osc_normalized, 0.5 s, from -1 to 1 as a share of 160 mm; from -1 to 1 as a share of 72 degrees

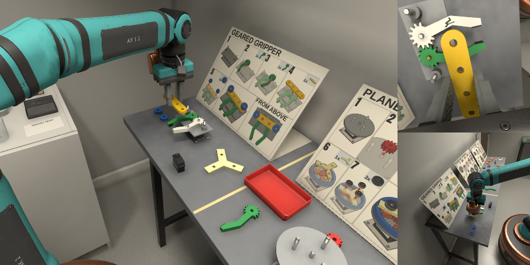R 573 181 121, 0 0 -100, -99 15 0, 27. Camera 123 -422 568, 54 58 -61, 75 -66 3

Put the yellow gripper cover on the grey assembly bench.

[-0.307, 0.375, -0.299, 0.000, 0.000, 0.000, 0.69]
